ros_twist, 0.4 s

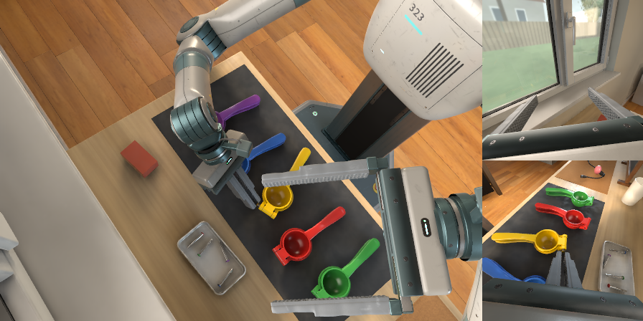R 525 13 32, -19 60 -78, 95 30 0, 8. L 637 116 443, 79 -54 -30, -55 -83 5, 128. Camera 746 114 876, -29 -21 -93, -79 60 11

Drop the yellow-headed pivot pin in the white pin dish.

right_twist: {linear: {x: 0.017, y: -0.071, z: -0.001}, angular: {x: 0.00, y: 0.00, z: -0.05}}
right_gripper: {position: 0.006}
left_twist: {linear: {x: 0.000, y: 0.000, z: 0.000}, angular: {x: 0.00, y: 0.00, z: 0.00}}
left_gripper: {position: 0.128}
